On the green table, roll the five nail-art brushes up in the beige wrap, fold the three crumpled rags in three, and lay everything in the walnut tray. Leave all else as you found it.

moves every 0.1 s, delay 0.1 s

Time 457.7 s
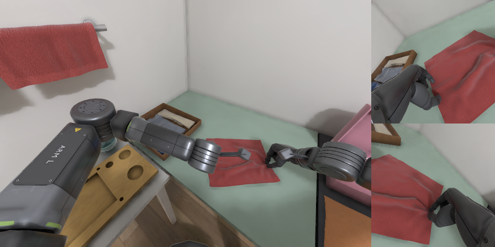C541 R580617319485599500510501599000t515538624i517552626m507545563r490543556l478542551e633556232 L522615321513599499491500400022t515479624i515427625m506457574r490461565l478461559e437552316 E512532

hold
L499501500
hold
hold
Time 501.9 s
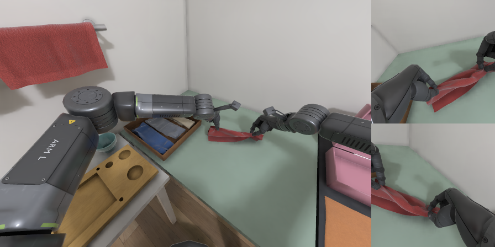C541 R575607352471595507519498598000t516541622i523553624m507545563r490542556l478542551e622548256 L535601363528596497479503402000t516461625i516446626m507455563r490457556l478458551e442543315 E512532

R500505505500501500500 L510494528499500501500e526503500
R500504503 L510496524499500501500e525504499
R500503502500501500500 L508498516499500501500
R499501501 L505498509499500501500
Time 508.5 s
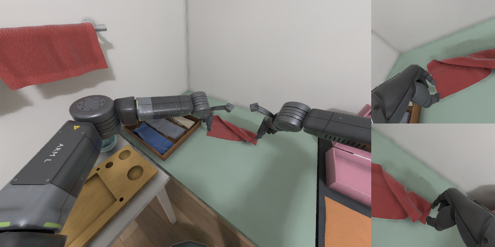C541 R581608351487599507554501584012t515528625i515566626m507543574r490540566l479539560e618543262 L526608366514599497474500403014t515473624i515433626m507456574r490460566l478460559e439550316 E512532

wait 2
L499498500
L499499501
L500499501
hold
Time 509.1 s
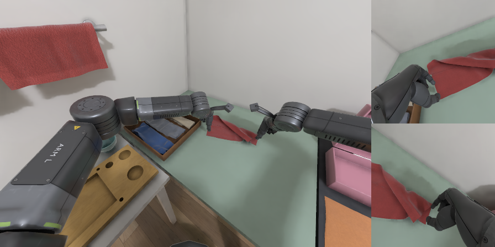C541 R581608351487599507554501584012t515528625i515566626m507543574r490540566l479539560e618543262 L526608367514599497475500403014t515473624i515433626m507456574r490460566l478460559e439550316 E512532

hold
hold
R499514499 L498515502e504505501
R498528499 L498529504
R498527499 L498527504
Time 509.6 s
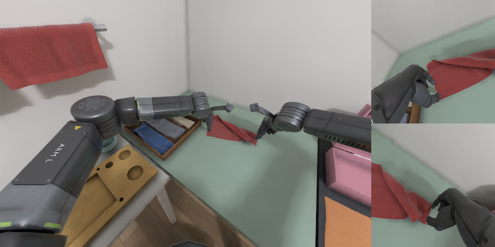C541 R581611351487599507554501584012t515528625i515566626m507543574r490540566l479539560e618546263 L526611367514599497474500403014t515473624i515433626m507456574r490460566l478460559e440552316 E512532

R499512500 L499513502
R499502499 L499502500
R499501498 L499501498
L499501499
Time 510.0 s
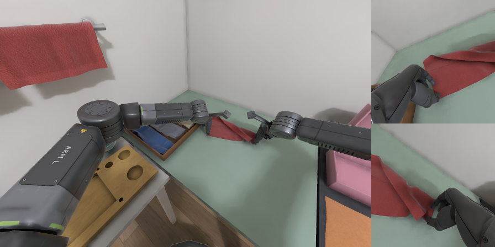C541 R580616351487599507554501584012t515528625i515566626m507543574r490540566l479539560e617547263 L526617368514599497475500403014t515473624i515433626m507456574r490460566l478460559e440554316 E512532

hold
hold
R499501499t500503500i500496500 Lt500497500i500503500
R499501499500501499500t500506500i500494500 Lt500495500i500505500
Li500506500
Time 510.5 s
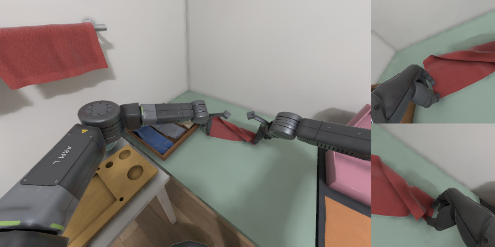C541 R581616351487599508554501584012t515528625i515566626m507543574r490540566l479539560e617547263 L526617368514599497474500403013t515473624i515433626m507456574r490460566l478460559e440554316 E512532

Rt500505500i501493500 Lt500495500i501506500
R499501499500500500500t500505500i501494500 Lt500495500i501506500
Rt500505500i501494500 Li501506500
Rt500505500i501493500 Lt499495500i500506500
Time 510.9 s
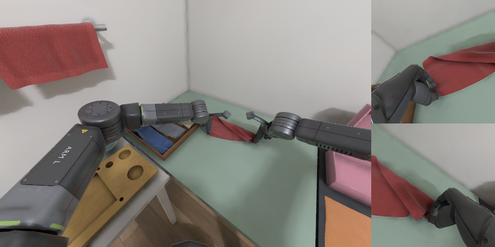C541 R581616351488599508555500584002t515534625i516558626m507543574r490540566l479539560e617547264 L526617368514599497474500403004t516467625i516440626m507456574r490460566l478460559e440554316 E512532

Rt500506499i501493499 Lt499495500i500506500
Rt500506500i501494499 Lt500495500i501507499
Rt500507499i501494498 Lt500495500i501507499
Rt500506498 Lt500494500i501507498
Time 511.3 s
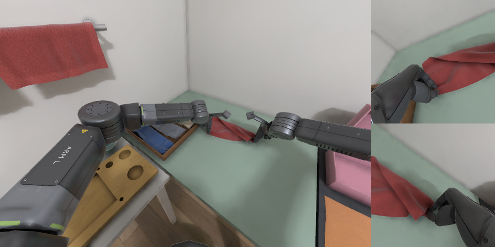C541 R581616351488599508555500584000t515538626i517554626m507543574r490540566l479539560e617547264 L526617368514599497474500403000t515462625i516446626m507456574r490460566l478460559e440554316 E512532

Rt500510496i501489496m500500498r500501498l500501498 Lt500496499i501504499
Rt501514495i502485495m500500497r500500497l500500497 Lt500492497i501509497m500500499r500500499l501500500
Rm500500497r500500497l501500497 Lt501487495i503514495m500500497r500500497l501500498
Rm500500497r500500497l501500497 Lt501486495i503515495
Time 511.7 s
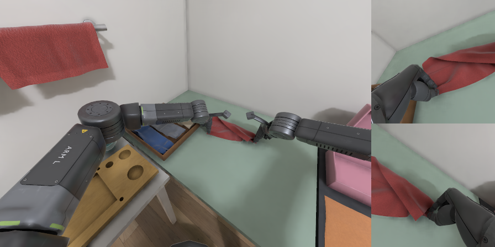C541 R581616351488599508555500584000t515538625i516553626m507544572r490540565l479539558e617548264 L526617368514599497474500403000t515462625i516446626m507456574r490460566l478460559e440554316 E512532

Rm500500497r500500497 Lm500500497r500500497l501500497
Rm500500497r500500497l500500498 Lm500500497r500500497
Rm500500497r500500497l500500498 Lm500500497l500500498
Rm500500497l500501498 L499501499m500500497r500500497l500500498
